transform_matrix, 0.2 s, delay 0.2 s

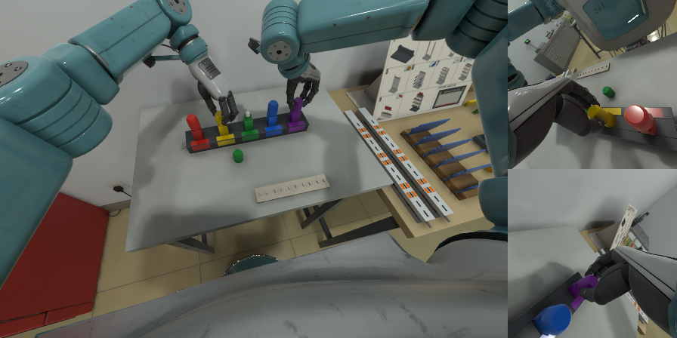R 553 -240 93, 0 0 -100, 28 -96 0, 21, tips 15 28 124, 24 64 125, 6 65 125. L 553 -16 93, 1 0 -100, 77 64 1, 22, tips 15 -28 124, 24 -65 126, 6 -64 125. Base. Camera 186 -16 423, 48 -12 -87, -25 -97 0
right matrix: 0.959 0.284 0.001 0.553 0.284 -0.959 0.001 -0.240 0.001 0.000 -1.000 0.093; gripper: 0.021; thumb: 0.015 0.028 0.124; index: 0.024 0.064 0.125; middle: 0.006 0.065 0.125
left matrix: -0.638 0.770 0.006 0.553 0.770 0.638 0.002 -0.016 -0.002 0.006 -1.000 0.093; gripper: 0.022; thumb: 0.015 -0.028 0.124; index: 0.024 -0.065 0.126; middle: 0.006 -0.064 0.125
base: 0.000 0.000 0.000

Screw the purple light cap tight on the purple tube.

right matrix: 0.959 0.285 -0.002 0.552 0.285 -0.959 0.002 -0.240 -0.001 -0.003 -1.000 0.093; gripper: 0.006; thumb: 0.017 0.048 0.118; index: 0.022 0.055 0.122; middle: 0.006 0.055 0.121
left matrix: -0.641 0.768 0.010 0.554 0.768 0.640 0.008 -0.015 0.000 0.013 -1.000 0.093; gripper: 0.007; thumb: 0.016 -0.041 0.120; index: 0.022 -0.057 0.123; middle: 0.006 -0.059 0.123
